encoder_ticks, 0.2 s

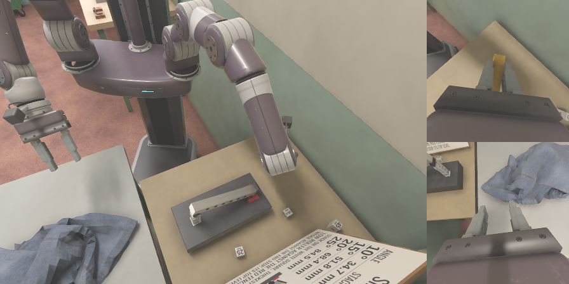R joints -9 5 26 116 110 18 50, 481 -53 205, 55 38 -74, 56 -83 -1, 46. L joints 33 45 25 60 146 -79 137, 348 523 126, -61 26 -75, 42 91 -3, 22. Torso joints 681. Base. Camera 749 323 701, -59 -1 -81, -6 100 4
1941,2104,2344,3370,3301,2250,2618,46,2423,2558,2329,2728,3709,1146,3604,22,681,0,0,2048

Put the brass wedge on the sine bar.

1941,2103,2346,3370,3303,2251,2616,46,2371,2513,2336,2756,3717,1185,3555,0,681,0,0,2048
